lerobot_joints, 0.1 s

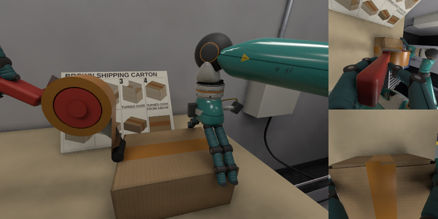R joints 66 33 -51 89 -116 101 50, 479 -103 83, 0 -2 -100, -99 -16 0, 126, tips 0 -100 127, 12 100 130, -12 100 130. L joints 86 103 -82 118 -43 46 -62, 408 260 273, 24 -65 -72, 14 -72 68, 16, tips 0 16 144, 12 -17 148, -12 -17 147. Torso joints 484. Base. Head 0 20. Camera 201 0 300, 94 0 -34, 0 -100 0
{"right_j1.pos": 65.6, "right_j2.pos": 33.4, "right_j3.pos": -50.9, "right_j4.pos": 88.7, "right_j5.pos": -115.6, "right_j6.pos": 100.8, "right_j7.pos": 49.8, "right_grip.pos": 100, "right_thumb_x.pos": 0.0, "right_thumb_y.pos": -100.1, "right_thumb_z.pos": 127.4, "right_index_x.pos": 11.5, "right_index_y.pos": 100.0, "right_index_z.pos": 130.2, "right_middle_x.pos": -11.5, "right_middle_y.pos": 100.4, "right_middle_z.pos": 129.8, "left_j1.pos": 86.1, "left_j2.pos": 103.5, "left_j3.pos": -82.4, "left_j4.pos": 118.2, "left_j5.pos": -42.8, "left_j6.pos": 46.3, "left_j7.pos": -61.6, "left_grip.pos": 12, "left_thumb_x.pos": 0.0, "left_thumb_y.pos": 15.8, "left_thumb_z.pos": 143.5, "left_index_x.pos": 11.5, "left_index_y.pos": -17.1, "left_index_z.pos": 147.6, "left_middle_x.pos": -11.5, "left_middle_y.pos": -16.8, "left_middle_z.pos": 146.9, "t1.pos": 483.5, "forward.pos": 0.0, "left.pos": 0.0, "turn_left.pos": 0.0, "pan.pos": -0.1, "tilt.pos": 20.1}

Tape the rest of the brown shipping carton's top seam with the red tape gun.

{"right_j1.pos": 65.6, "right_j2.pos": 33.3, "right_j3.pos": -51.1, "right_j4.pos": 88.8, "right_j5.pos": -116.0, "right_j6.pos": 100.6, "right_j7.pos": 49.9, "right_grip.pos": 100, "right_thumb_x.pos": 0.0, "right_thumb_y.pos": -96.1, "right_thumb_z.pos": 130.6, "right_index_x.pos": 11.5, "right_index_y.pos": 97.7, "right_index_z.pos": 132.3, "right_middle_x.pos": -11.5, "right_middle_y.pos": 99.3, "right_middle_z.pos": 130.9, "left_j1.pos": 81.0, "left_j2.pos": 104.7, "left_j3.pos": -82.5, "left_j4.pos": 116.9, "left_j5.pos": -28.9, "left_j6.pos": 43.0, "left_j7.pos": -76.4, "left_grip.pos": 0, "left_thumb_x.pos": 0.0, "left_thumb_y.pos": -5.9, "left_thumb_z.pos": 134.3, "left_index_x.pos": 11.5, "left_index_y.pos": 4.8, "left_index_z.pos": 138.1, "left_middle_x.pos": -11.5, "left_middle_y.pos": 4.7, "left_middle_z.pos": 136.3, "t1.pos": 483.3, "forward.pos": 0.0, "left.pos": 0.0, "turn_left.pos": 0.0, "pan.pos": -0.1, "tilt.pos": 20.0}
